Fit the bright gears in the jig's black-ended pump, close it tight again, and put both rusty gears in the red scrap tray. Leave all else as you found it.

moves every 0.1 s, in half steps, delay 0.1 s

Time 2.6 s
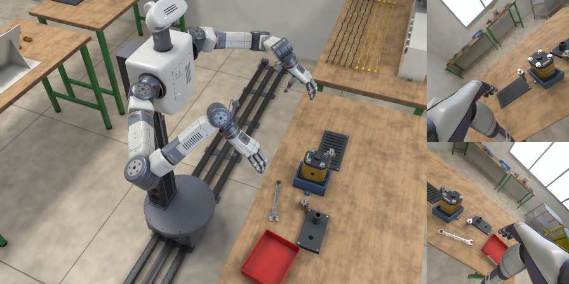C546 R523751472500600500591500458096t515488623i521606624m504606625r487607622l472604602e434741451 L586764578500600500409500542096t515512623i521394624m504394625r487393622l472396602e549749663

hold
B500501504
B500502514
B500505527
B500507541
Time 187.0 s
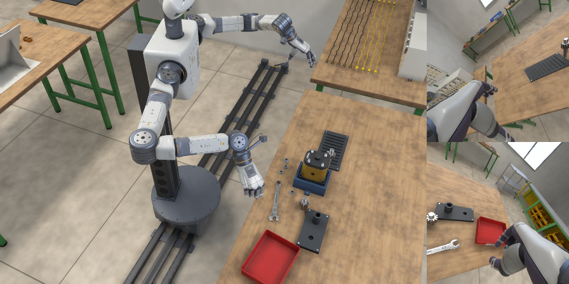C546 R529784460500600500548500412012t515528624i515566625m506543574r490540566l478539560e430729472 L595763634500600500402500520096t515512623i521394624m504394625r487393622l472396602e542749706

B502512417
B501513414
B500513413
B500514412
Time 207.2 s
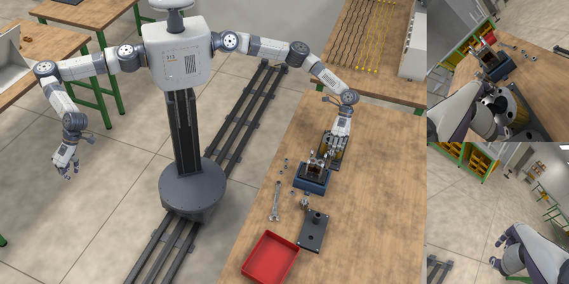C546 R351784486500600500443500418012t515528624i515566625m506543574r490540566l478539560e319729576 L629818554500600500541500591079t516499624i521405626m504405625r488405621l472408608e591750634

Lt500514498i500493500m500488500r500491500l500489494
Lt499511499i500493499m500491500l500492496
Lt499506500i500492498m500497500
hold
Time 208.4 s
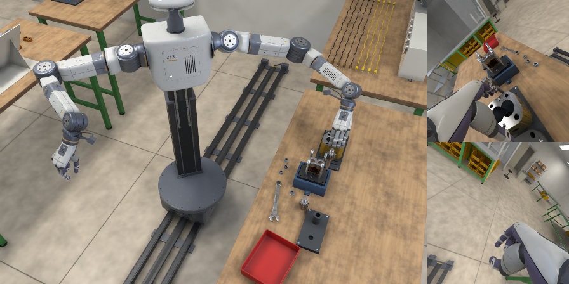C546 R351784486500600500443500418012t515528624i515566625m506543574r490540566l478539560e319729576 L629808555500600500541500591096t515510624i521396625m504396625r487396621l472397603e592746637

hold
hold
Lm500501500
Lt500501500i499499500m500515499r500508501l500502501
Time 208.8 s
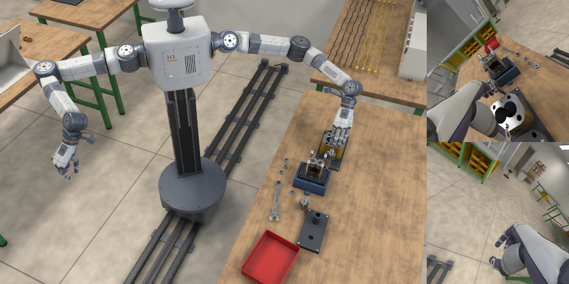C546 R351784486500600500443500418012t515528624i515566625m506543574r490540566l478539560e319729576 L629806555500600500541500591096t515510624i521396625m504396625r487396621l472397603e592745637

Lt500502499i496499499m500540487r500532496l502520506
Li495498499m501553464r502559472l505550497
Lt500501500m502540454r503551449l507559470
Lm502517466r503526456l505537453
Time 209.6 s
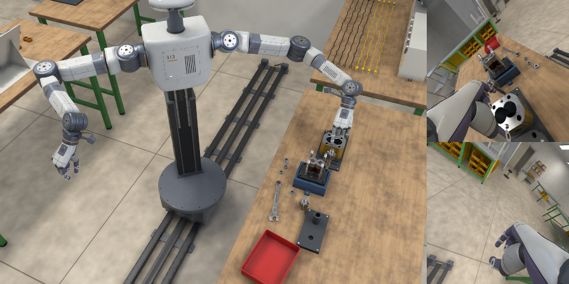C546 R351784486500600500443500418012t515528624i515566625m506543574r490540566l478539560e319729576 L629806555500600500541500591072t515512623i516394624m506456575r490460570l479461562e592745637

L489474485499500499500t500484501
L475458464496500496500t500486501i500514501
L456450440495500491500t500488500i500513500r500500499
L441452421493500487500t500487500i500513500
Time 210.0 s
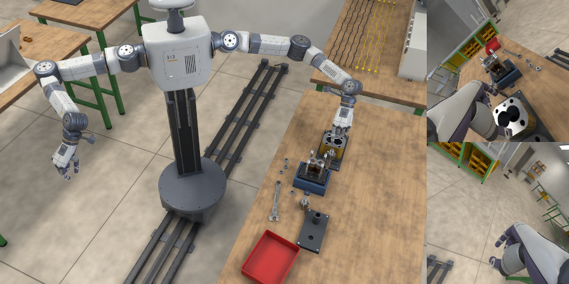C546 R351784486500600500443500418012t515528624i515566625m506543574r490540566l478539560e319729576 L627802552501600499541500591051t515497624i515407625m506457574r490460567l478461560e592744637

L436458412493500487500t500487500i500512500
L436462410493500490500t500489500i500512500
L437462411492500491500t500492500i500505500
L437464411493500490500t500498500i500505500e496512449
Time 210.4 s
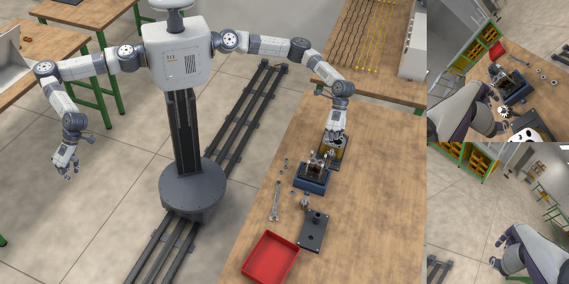C546 R351784486500600500443500418012t515528624i515566625m506543574r490540566l478539560e319729576 L615793535509599495541501591027t515482625i515424625m506457574r490460566l478461560e592745633

L436464412493500490500t500497500
L442468423495500491500t500498499i500505499
L454474439495500494500t500500499i500501500
L471484459t500496499i500504499r500500499
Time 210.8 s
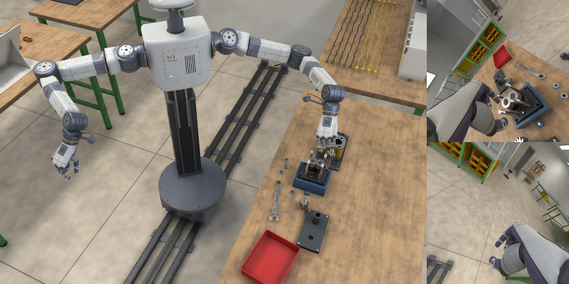C546 R351784486500600500443500418012t515528624i515566625m506543574r490540566l478539560e319730576 L603785518516598491541502591020t515478624i515429625m506457574r490460566l478461560e591748622

L484490477497500497500t500501500i500499500r500501500
L492496488t500497500i500503500r500500499
Lt501493499i501507499m500500497r500500497l501500498
Lt501491499i501509499
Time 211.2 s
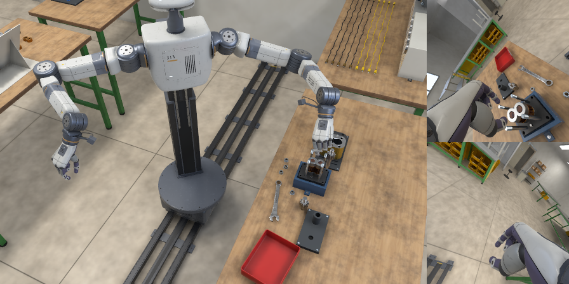C546 R351784486500600500443500418012t515528624i515566625m506543574r490540566l478539560e319730576 L599783512518598489541503591019t515477624i515430625m506457574r490460566l478461559e590749617

Lt499503501i499497501m500500501r500500501l500500501
Li499493501
hold
hold
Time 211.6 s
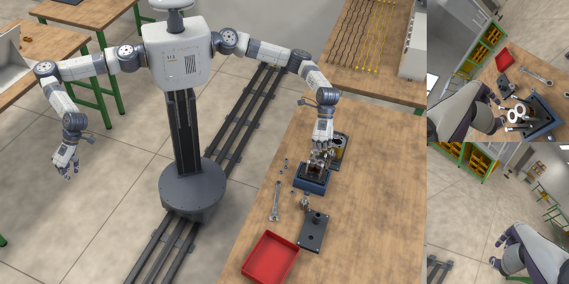C546 R351784486500600500443500418012t515528624i515566625m506543574r490540566l478539560e319730576 L599783511518598489541503591016t515475624i515431625m506457573r490460565l479461559e590749617

Lt500501500
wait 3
L500516500
L500532500500498500500
L500548500
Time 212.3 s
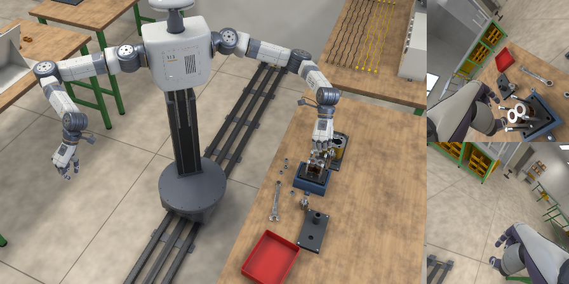C546 R351784486500600500443500418012t515528624i515566625m506543574r490540566l478539560e319730576 L599784512518598489541503591019t515477624i515429625m506457574r490460566l478461560e590749617

L500552500
L500554500
L500552500
L500546500
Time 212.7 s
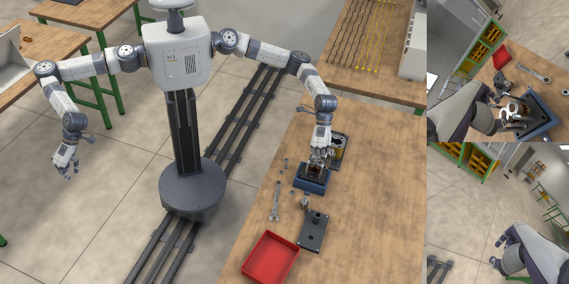C546 R351784486500600500443500418012t515528624i515566625m506543574r490540566l478539560e319730576 L599794512518598489540503591019t515477624i515429625m506457574r490460566l478461560e589752618

L499534501
L499520501
hold
hold
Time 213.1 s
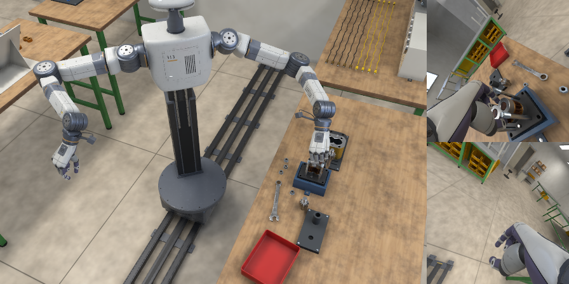C546 R351784486500600500443500418012t515528624i515566625m506543574r490540566l478539560e319730576 L599801512518598489540503591019t515477624i515429625m506457574r490460566l478461560e589754618

L500500500t500494500i499505500
Li500509500
Lt500495500i500505500
Lt500499500i500501500
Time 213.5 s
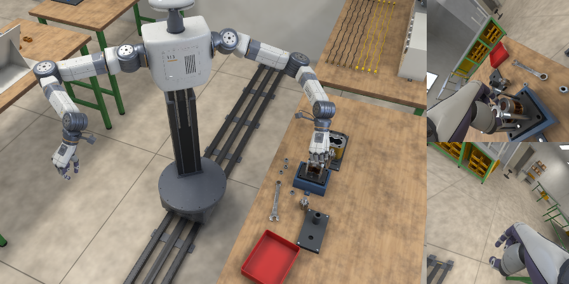C546 R351784486500600500443500418012t515528624i515566625m506543574r490540566l478539560e319730576 L599801512518598489540503591013t515473625i515434626m506457574r490460566l478461560e589755618

Lt501495499i501504499m500500499l501500499
Lt501493498i501507498m500500497r500500497l501500497
Lt501493498
Lt501493498i501508498m500500497r500500497l501500497
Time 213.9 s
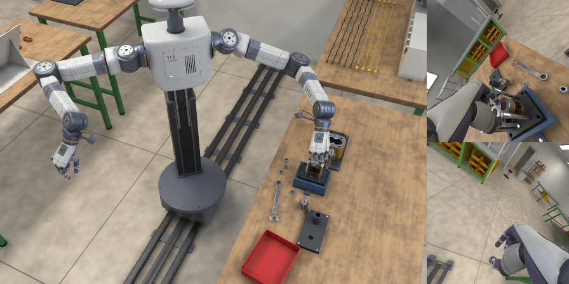C546 R351784486500600500443500418012t515528624i515566625m506543574r490540566l478539560e319730576 L599801512518598489540503591011t515472624i515435625m506457572r490460564l479461558e589755618

Lt500494499i500506499m500500497r500500497l501500497
Lt500496499i500504499m500500497
Lr500499498l500499499
Lm500499499
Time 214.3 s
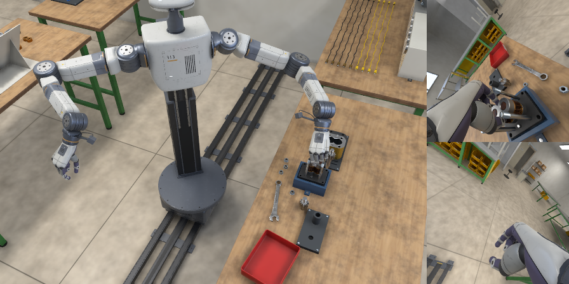C546 R351784486500600500443500418012t515528624i515566625m506543574r490540566l478539560e319730576 L599801512518598489540503591011t515472624i515435625m506457568r490460560l479461555e589755618

L500494500t501495499
L500486500
L500476500
L500468500
L500456500
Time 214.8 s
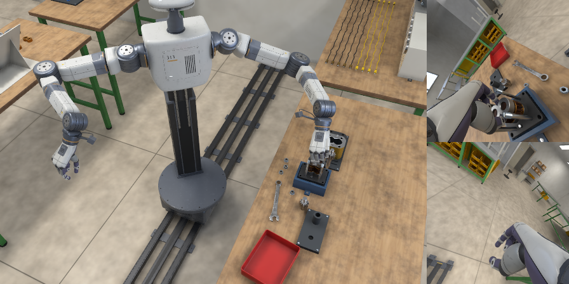C546 R351784486500600500443500418012t515528624i515566625m506543574r490540566l478539560e319730576 L599799512518598489540503592012t515472624i515435625m506456568r490459560l479460555e589754618

L500444500i501506499
L500436503t500493499i501507499m500500499r500499499l500499499
L498434507t500492498i501508498m500500498
L495444529t500491498i501509498m500500497r500499498l500499498
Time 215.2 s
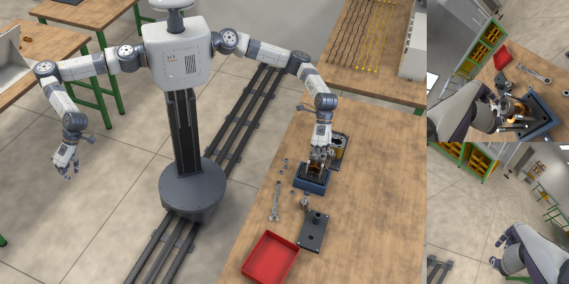C546 R351784486500600500443500418012t515528624i515566625m506543574r490540566l478539560e319730576 L599789512518598489540503591012t515472624i515435625m506456567r490459560l479460554e590751618

L487464566r499499498e517458569
L483490597t501490497i501510497m500499498r499499498l500499498
L480512608501500501500m500499498r500499498
L480538597
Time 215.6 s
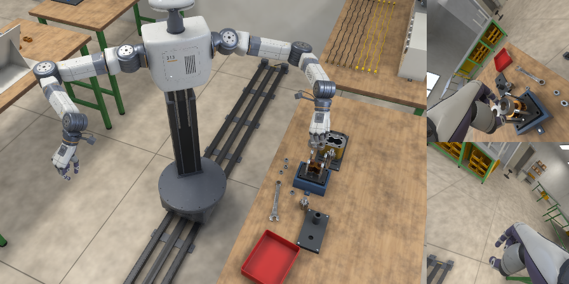C546 R351784486500600500443500418012t515528624i515566625m506543574r490540566l478539560e319730576 L597781523519598489540503592011t515471624i515435625m506455564r490458558l478458552e592743630

L484566580
L488590558
L491604541
L494610532
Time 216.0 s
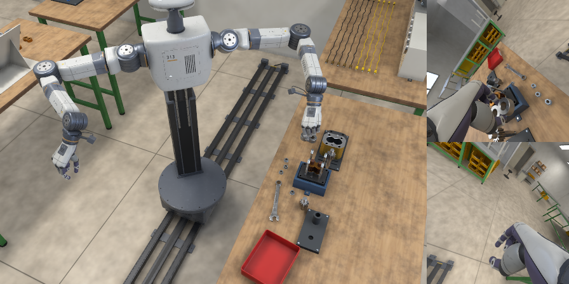C546 R351783487500600500443500418012t515528624i515566625m506543574r490540566l478539560e319730576 L594790538518598489540502592011t515471624i515436625m506455563r490457556l478458551e592733646

L496610528
L495606527
L495600524
L498588518
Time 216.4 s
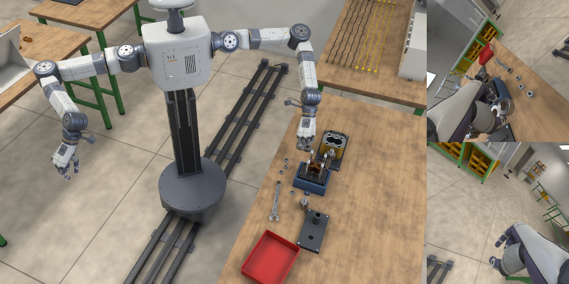C546 R351784486500600500443500418012t515528624i515566625m506543574r490540566l478539560e319730576 L593814545518598490540502591011t515471624i515436625m506455563r490457556l478458551e592735646

L497572511
L500554506
L500542503
L500526500
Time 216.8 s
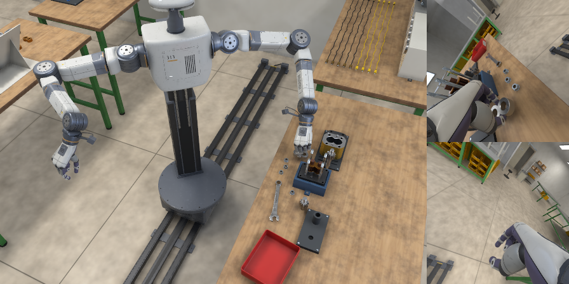C546 R351784486500600500443500418012t515528624i515566625m506543574r490540566l478539560e319730576 L592829548518598490540502591011t515471624i515436625m506455563r490457556l478458551e592741644

hold
L500504500t501495499i501505499
Lt500499500i500501500
Lt500502500i500498500
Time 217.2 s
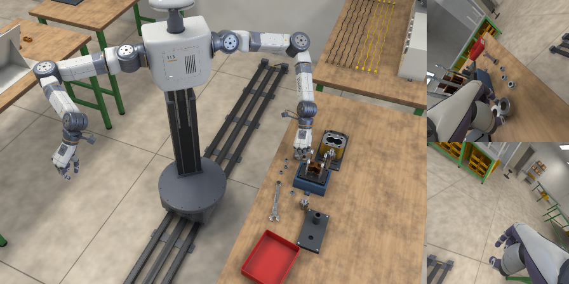C546 R351784486500600500443500418012t515528624i515566625m506543574r490540566l478539560e319730576 L592833548518598490540502591012t515471624i515435625m506455563r490457556l478458551e591743643

Lt500504500i500496500
L500500500t500504500i500496500
hold
Li500498500m500501505r500501502l501502502
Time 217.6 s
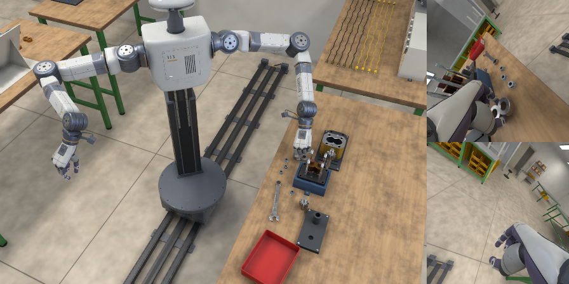C546 R351784486500600500443500418012t515528624i515566625m506543574r490540566l478539560e319730576 L592833548518598490540502591017t515475624i515432625m506455563r490457556l478458551e591744643

Lt500501500m500501506r500502507l500501502
L500486500m500500506r500502506l500502505
L500462500m500500503r500501503l500501504
L500442500m500500502r500500502
